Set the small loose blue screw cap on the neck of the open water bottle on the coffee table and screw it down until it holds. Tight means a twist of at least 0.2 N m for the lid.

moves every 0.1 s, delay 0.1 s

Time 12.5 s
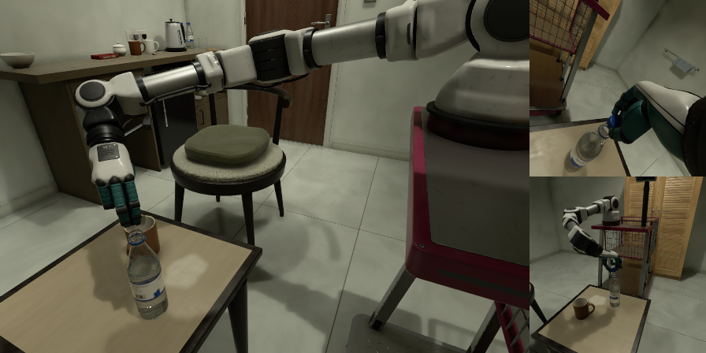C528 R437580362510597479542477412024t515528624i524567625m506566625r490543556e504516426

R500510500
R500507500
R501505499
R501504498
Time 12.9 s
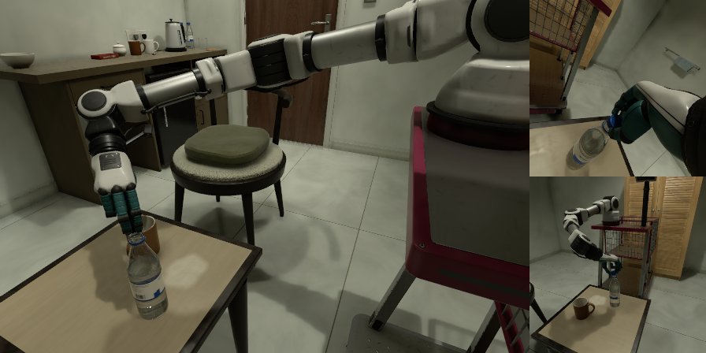C528 R437584362510597479542477412024t515528624i524567625m506566625r490543556e504518425

R501502497e501505499
R502500496501500501500e501503500
R502499497505500503500e501496503
R502499497509500505500
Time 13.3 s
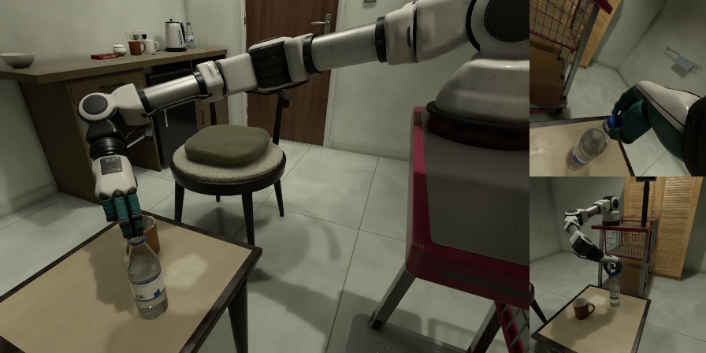C528 R437586361509598481542479412024t515528624i524567625m506566625r490543556e504520425

R502500497511500505500
R502500497511500505500
R501501497509500504500
R501502498506500503500
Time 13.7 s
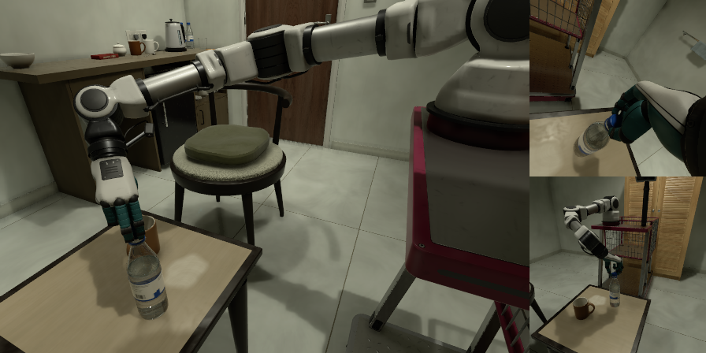C528 R438586361502600496543496410024t515528624i524567625m506566625r490543556e504514427

R501502499
R500501499501500501500
R500502499
hold
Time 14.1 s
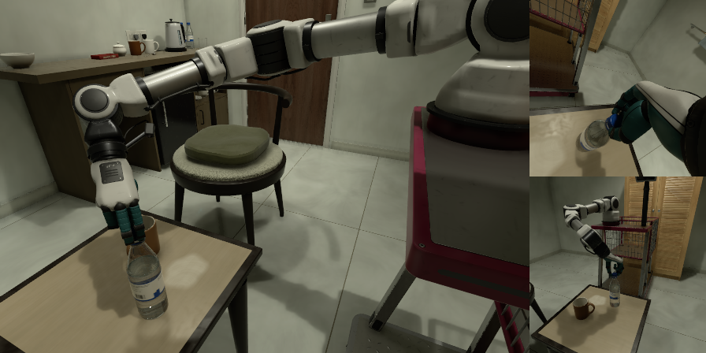C528 R438587360499600500543500410024t515528624i524566625m506566625r490543556e504512427

hold
R501503500500505500500t502520494i498490497m501491497
R501505500500510500500t504530489i497485495m500486495r500500501
R501506500500518500500t504532488i497484495m500485495
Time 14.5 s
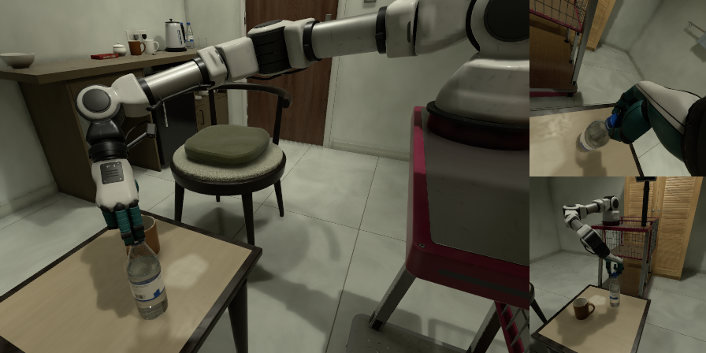C528 R438587360500600500538500408023t514528624i524566625m506566625r490543556e504512427

R501506500500525500500t505532487m499485494e516503520
R502506501500531500500e519499524
R502506500500534500500e519493523
R502505500500534500500e515486519
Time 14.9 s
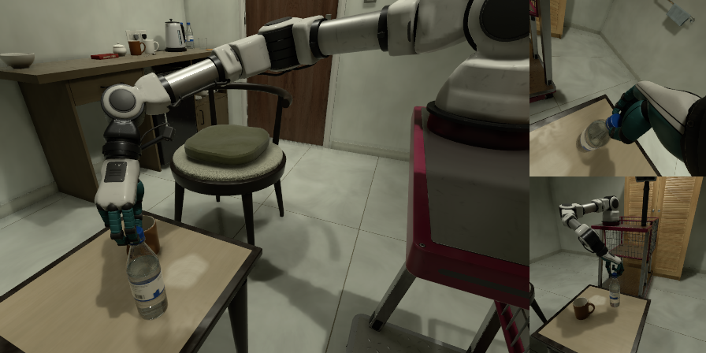C528 R438588360500600500501500400023t515528624i523566625m506566624r490543556e510510435

R502505500500531500500
R502506500500528500500
R502506500500525500500
R501506500500521500500
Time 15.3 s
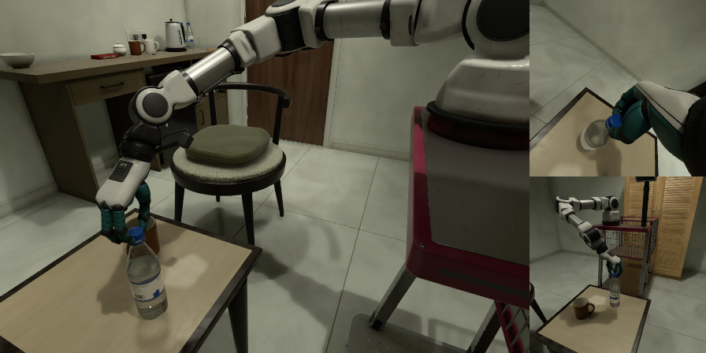C528 R438588360500600500458500409023t515528624i523566625m505566624r490543556e514500441

R501506500500518500500e491468490
R502506500500515500500
R502505500501512500500
R502505501501511499500
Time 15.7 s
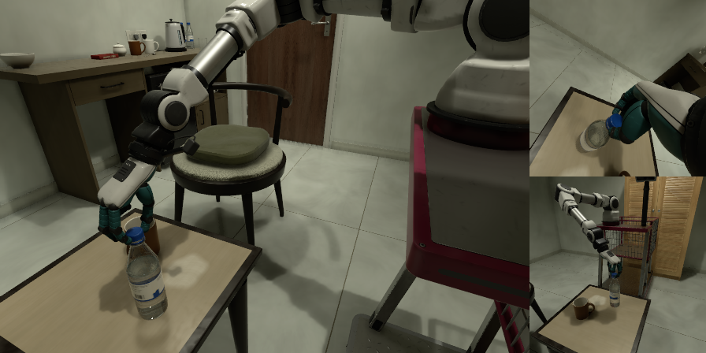C528 R438588360499600500437499422023t515528624i523566625m505566624r490543556e511484438

R502506500500510499500
R502506500500509499500
R502506501501510499500e505520511
R502506501501510500500
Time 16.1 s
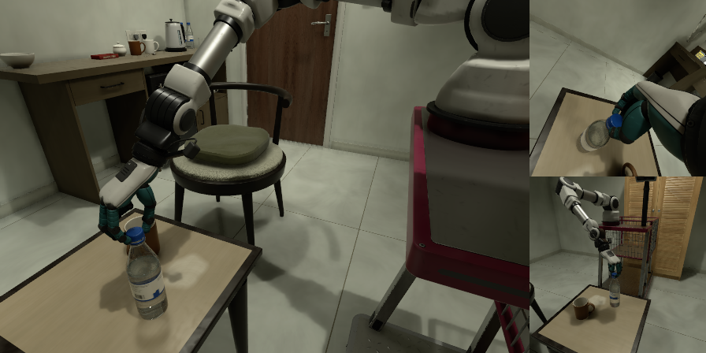C528 R438588360500600499427500432023t515529624i523566625m505566624r490543556e509476434

R501506500501510500500t503531488m500485495r500500499
R501505500500511500500t504532487i499485495m500485494
R502506500500512499500
R501506500501514499500
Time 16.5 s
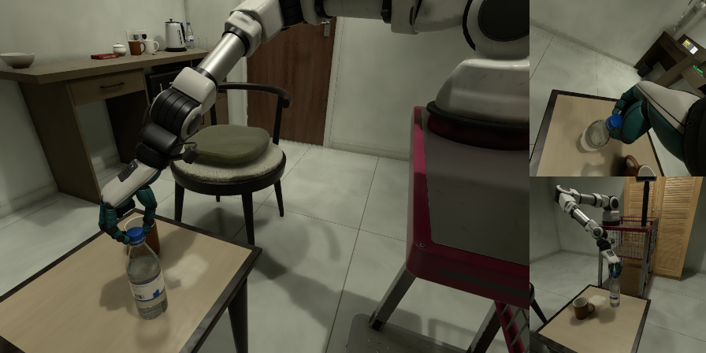C528 R438588360499600499417499444022t514529624i524566625m506566624r490543556e513486439

R501506500501516500500
R502506500501519500500
R501506500500524500500
R501506499500528500500
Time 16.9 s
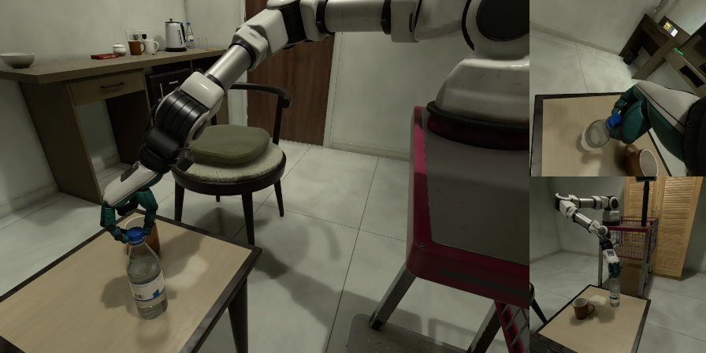C528 R438588360500600500406500467022t514529624i525566624m506566624r490543556e515496442

R502506499501532499500
R502506499501536499500
R501506499501539500500
R501506499501541500500
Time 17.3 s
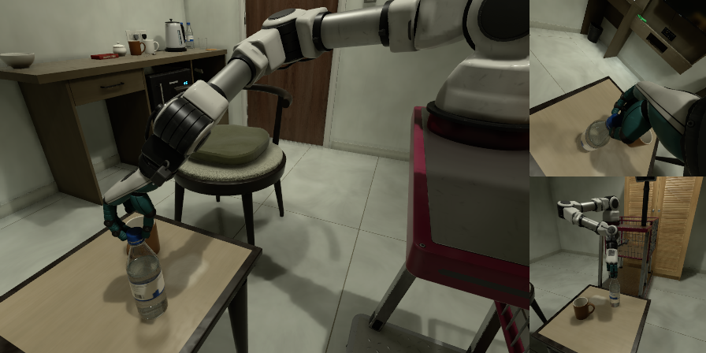C528 R438588360500600499400500508022t514529624i525566624m506566624r490543556e513506439

R502506499501542499500
R502506499501542499500e475508464
R502506498501542499500e472494461
R502506498501543499500e472487459
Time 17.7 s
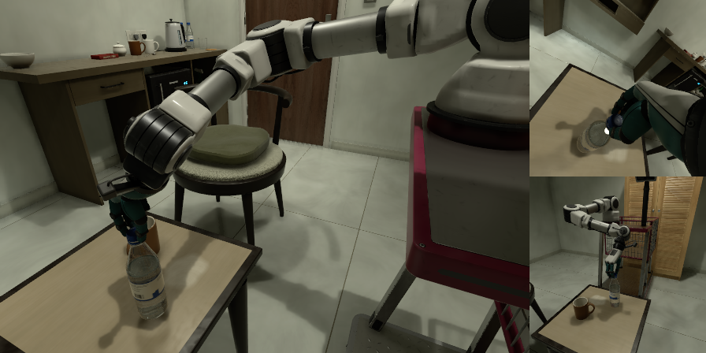C528 R438588360499600499427500569022t514529624i525566624m506566624r490543556e504512427

R501506499501540499500e477487462
R501506499501531499500e483490470
R502505499500521499500t503525491i498489497m500488496e489491479
R501501499500511499500t501509498i499496499m500496499
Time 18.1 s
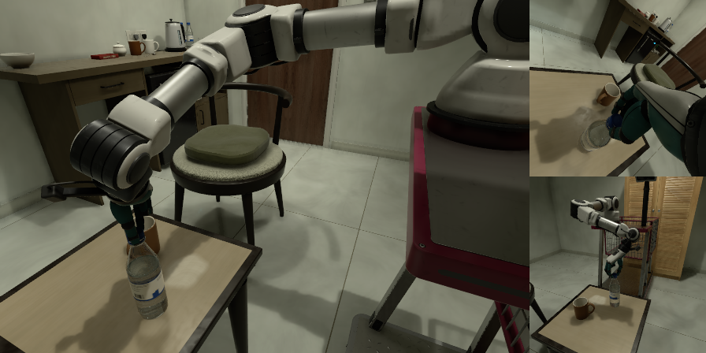C528 R438588360499600500471500596022t514529624i525566624m506566624r490543556e495506413

R501498499t500499500i500501500m500501500
R501498500t500497500i500503500m500503500
R501497500t501496500i500505500m500504500
R501493500
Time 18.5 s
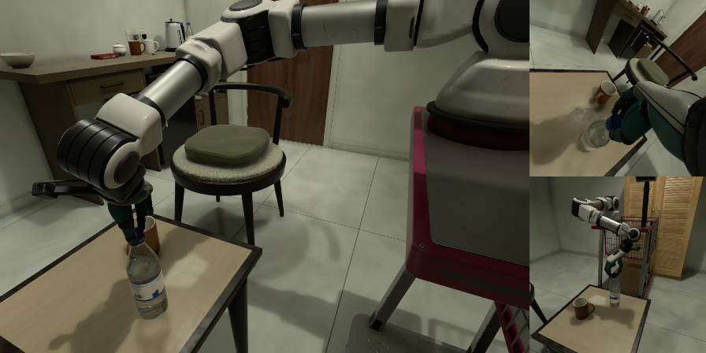C528 R438588360500600500476500597028t514526624i525568625m506569625r490543556e493503410

R501488499500499500500t501504501i499496501m500496501r500497511e499486499
R501488499500493500500i499490501m500491501
R500490500500484500500i499494500m500495500
R500494501500469500500t500503500i499497500e509483520
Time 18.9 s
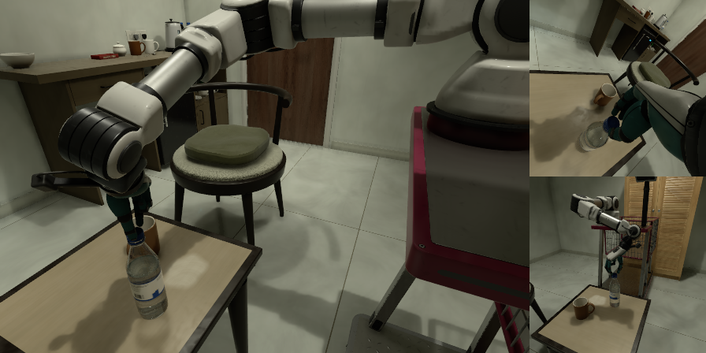C528 R438584360500600500469500595022t515528625i524564626m506565626r490540565e493498410

R501496500500455501500t501513496i499495498m500494497r500501499e515479530
R501498500500449500500t502523492i498489497m500489496r500500497e520478535
R501499500500447500500t500500501i500499500m500498500r501500500e523480536
R501499500500446500500t500499501i500500501m500501501r501500500e526480536
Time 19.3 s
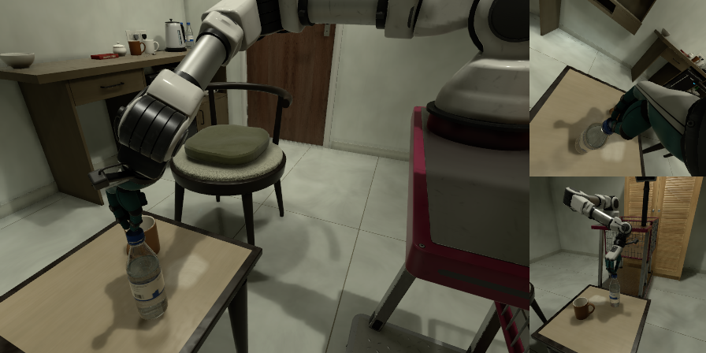C528 R438583360500600500424500565003t516541621i523558624m506559623r490540565e499490421

R501498500499446500500t499489504i501505502m500505503r500500502
R501498500499447500500
R501498500499449501500
R501498500499461501500
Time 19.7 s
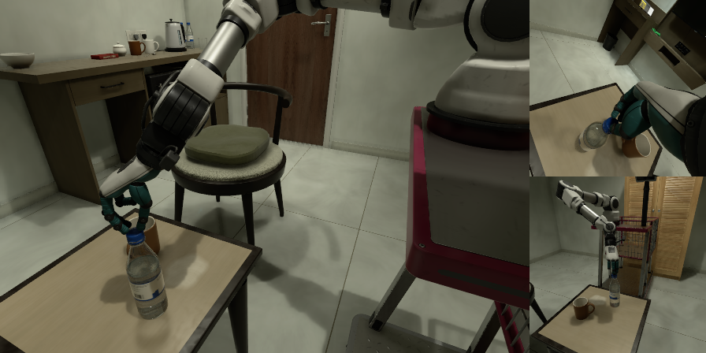C528 R438584360500600501402500480013t515534624i523561626m506561625r490540566e508480433

R500498500499474500500t500499500
R500498499499486500500
hold
hold
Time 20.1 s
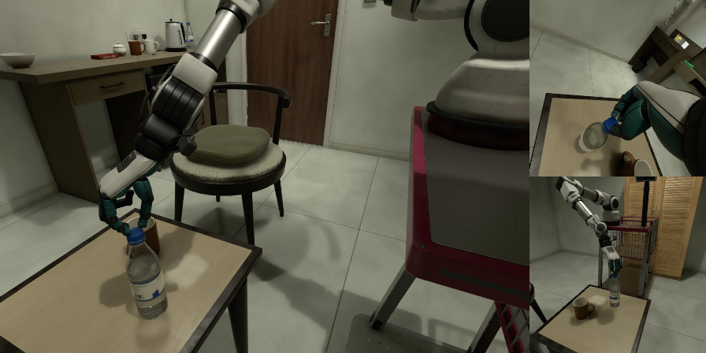C528 R438583360499600500414499449014t515533625i523561626m506562626r490540566e509471432

hold
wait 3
R500499498
hold
hold
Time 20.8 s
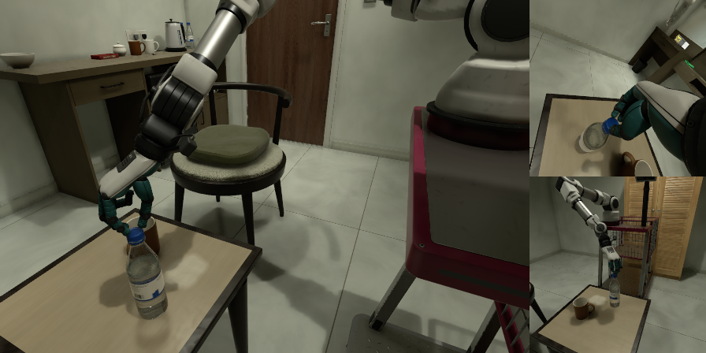C528 R438583360499600500414499449014t515533625i523561626m506562626r490540566e509471432

hold
R500500500493500498500
R500502501488499496500
R500505502491500497500
R501508500
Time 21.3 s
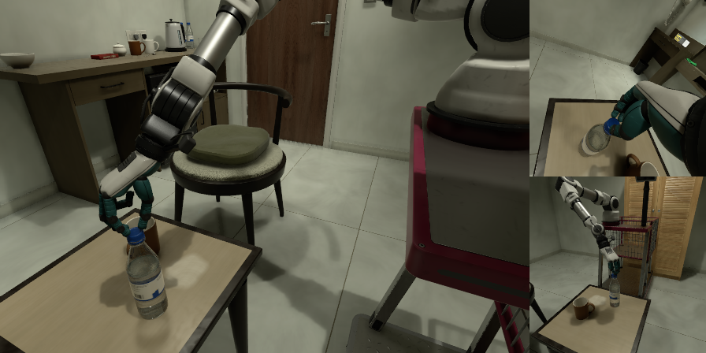C528 R438584360502600491414497449014t515533625i523561626m506561625r490540566e510471433

R503511500
R504514500
R505517500500504499500
R505519500500510498500m501501503
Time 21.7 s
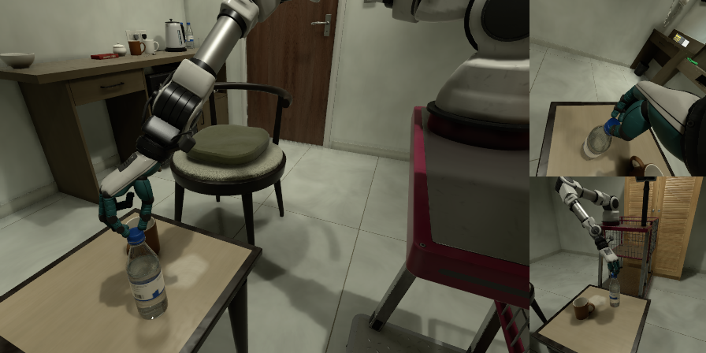C528 R438584360502599488414496449014t515532624i523561626m506561624r490540566e510473434

R505520500500514498500m501501503e508544518
R505521499500516499500e508546516
R505521499500517499500m500501504e507546513
R505521499500518498500e506546510
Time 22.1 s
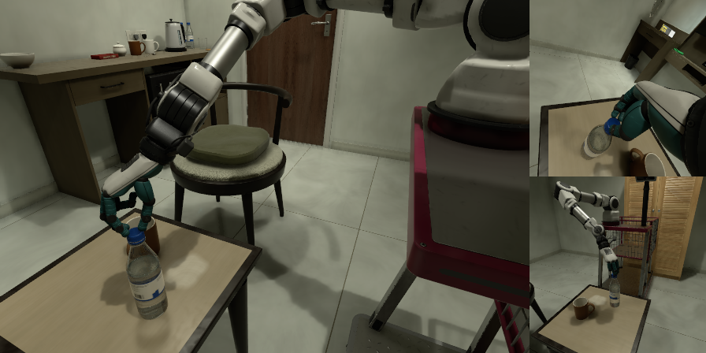C528 R438585360500599488406496465014t516533624i523561626m507561623r490540566e514483440

R505521499500524499500m500501505e503549505
R505522498499531499500
R505522498499534499500t499499501
R506523497500533498500m500503506
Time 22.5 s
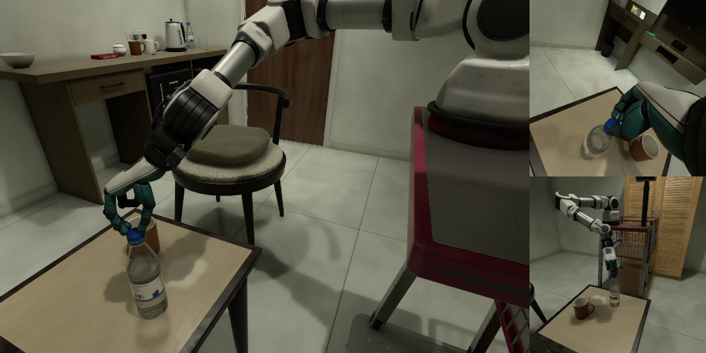C528 R438585360496599488400496499014t516532624i523561626m507561623r490540566e515496442

R505523497500525498500t498500501
R505523497500517498500
R505524498499510498500t498500500m500504506
Rt497500500m500505506
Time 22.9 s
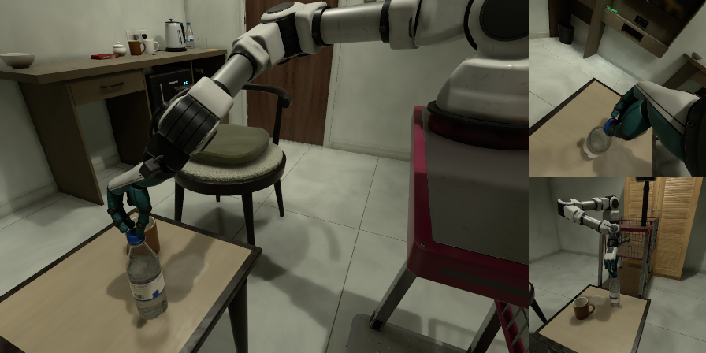C528 R438585360492599491407495536014t516532625i523561626m506560624r490540566e511504437

hold
Rm500506507
R506524497499501498500m500507507
R505523497499507498500
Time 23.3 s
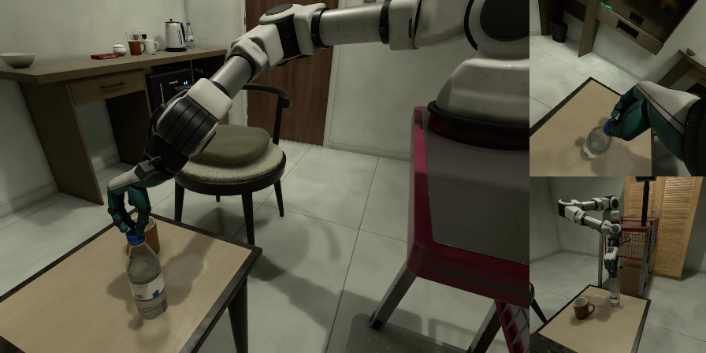C528 R438585360491599491408496539014t516531625i523561626m506559624r490540566e510504437

R504523497499514498500t497501499m500508507
R504523496499517498500t497501499m500509507
R504523496499518498500t497502499
R504523496499518499500e492527484
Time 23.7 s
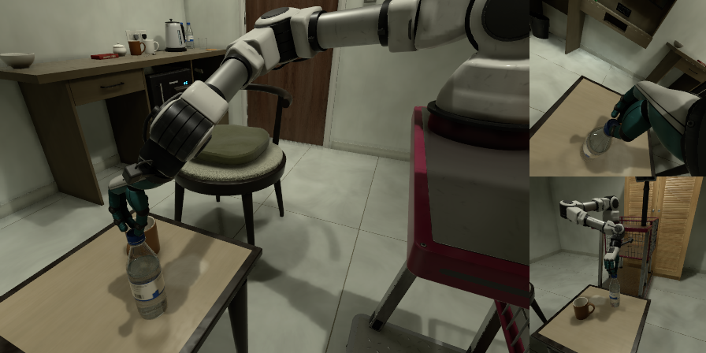C528 R437585360490599493416495553015t514530624i523561626m506559624r490540566e508507433

R504523496499518499500t499503500m501510507e493526484
R505523496498518498500e490516482
R504523496498518498500t502503500e487505480
R504523496499518498500t503503500e486501479
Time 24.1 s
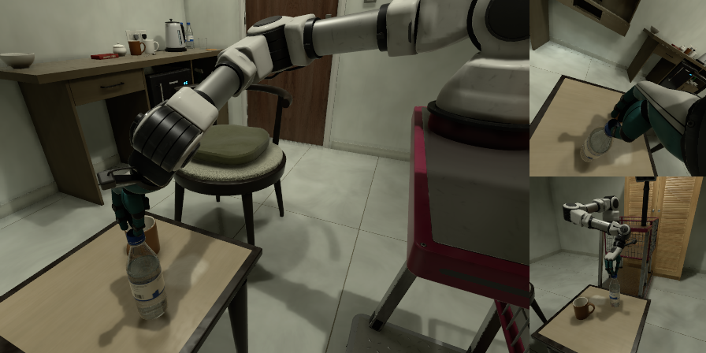C528 R437585360488599496432495573015t511532624i523561626m507561624r490540566e503510427

R504523496499517499500t505503500e488502479
R504523496498513499500m499507507e492508485
R504523497498509498500t508502501
R504523497498507498500t509502501
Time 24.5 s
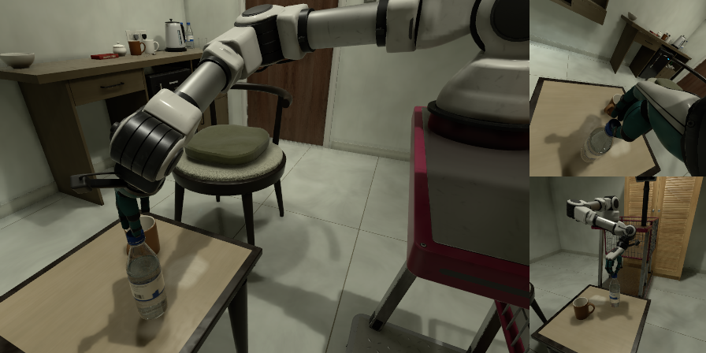C528 R437585360487599499451494587015t509532624i523561626m507563625r490540566e498505419

R500499499500499500500t510502501m498505506
Rt512502500
Rt504501500m499503502
R501501499t498498500m501495496
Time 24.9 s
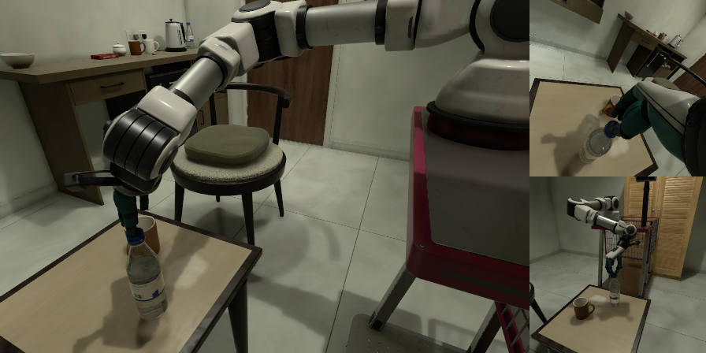C528 R437583360487599500452494587016t517534625i523561626m506567630r490540566e497504418

Rt497496501m501494495
Rt497496500m501494495
Rt496496501m500496497
R501498500m500496498e501504501
